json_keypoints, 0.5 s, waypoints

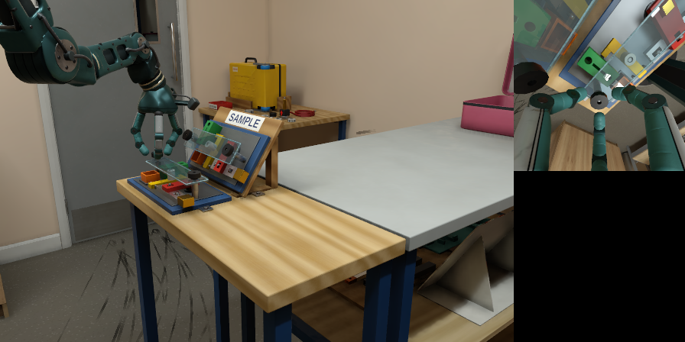R 459 291 927, -11 -3 -99, -97 -22 11, 42, tips 0 -30 152, 26 15 152, -25 15 153. Base. Camera 91 -719 1192, 52 80 -29, 84 -55 -1
{"arm": {"points": [472.3, 294.6, 1046.7, 489.5, 298.2, 923.9, 428.9, 284.3, 930.9], "thumb": [0.0, -29.7, 152.2], "index": [25.5, 14.7, 152.2], "middle": [-25.5, 14.7, 152.6]}, "base": [0.0, 0.0, 0.000]}

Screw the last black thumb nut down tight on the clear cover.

{"arm": {"points": [470.7, 295.8, 1046.5, 487.8, 303.7, 924.0, 432.0, 276.3, 930.3], "thumb": [0.0, -28.7, 152.1], "index": [25.4, 14.6, 152.2], "middle": [-25.3, 15.2, 152.6]}}
